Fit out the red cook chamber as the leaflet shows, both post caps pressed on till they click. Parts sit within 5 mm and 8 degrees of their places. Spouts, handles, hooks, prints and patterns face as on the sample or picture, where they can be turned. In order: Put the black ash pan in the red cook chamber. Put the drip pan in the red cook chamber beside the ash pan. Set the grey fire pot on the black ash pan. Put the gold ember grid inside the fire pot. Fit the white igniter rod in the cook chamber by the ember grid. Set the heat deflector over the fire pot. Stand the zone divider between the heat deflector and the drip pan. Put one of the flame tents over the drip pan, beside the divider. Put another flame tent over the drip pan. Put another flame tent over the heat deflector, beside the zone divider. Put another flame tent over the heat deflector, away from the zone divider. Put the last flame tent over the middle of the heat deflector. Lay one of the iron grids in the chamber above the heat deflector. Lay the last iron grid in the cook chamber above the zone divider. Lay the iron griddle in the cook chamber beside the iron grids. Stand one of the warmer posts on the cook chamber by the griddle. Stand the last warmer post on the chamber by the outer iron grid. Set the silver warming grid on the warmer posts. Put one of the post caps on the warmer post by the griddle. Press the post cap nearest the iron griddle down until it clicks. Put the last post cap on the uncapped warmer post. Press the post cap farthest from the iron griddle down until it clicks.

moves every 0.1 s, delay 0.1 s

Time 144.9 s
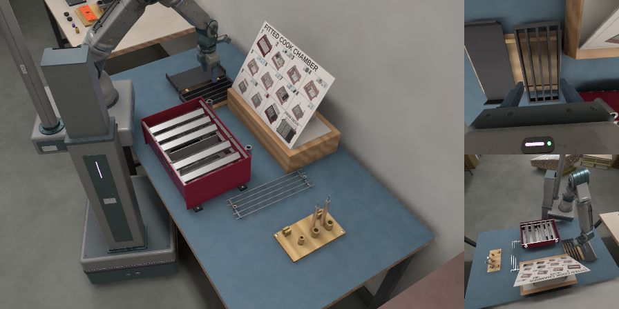C547 R473785622500600499553499415074e433662580

R501535500
R500534500
R500529500e514517507
R500521500
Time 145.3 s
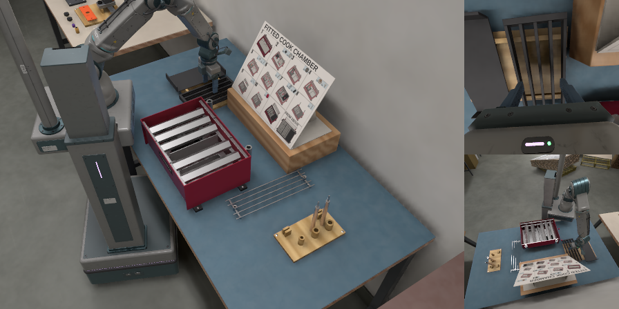C547 R473799622500600499553499415074e440670585

R500514499
R499507500
hold
R500500500
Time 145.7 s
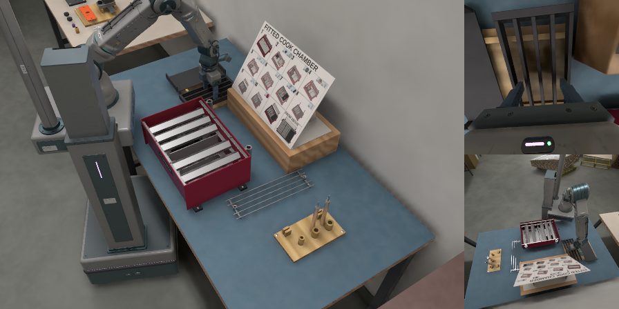C547 R473804622500600499553499415074e441673586

R500500500500500499460
R500500500500500499460
R500499500500500500460
R500499499500500500490
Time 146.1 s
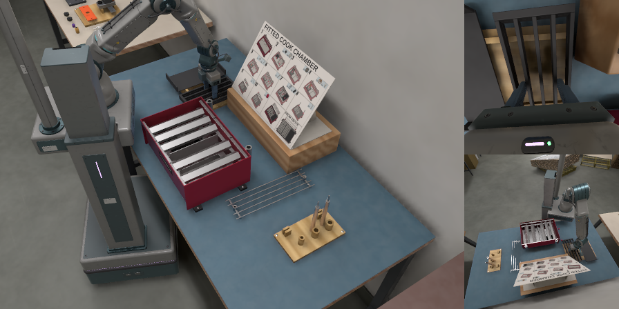C547 R473805622501600499553499415063e441673586

R500497499500500500490
R500487499500500500490
R499473499
R494458497
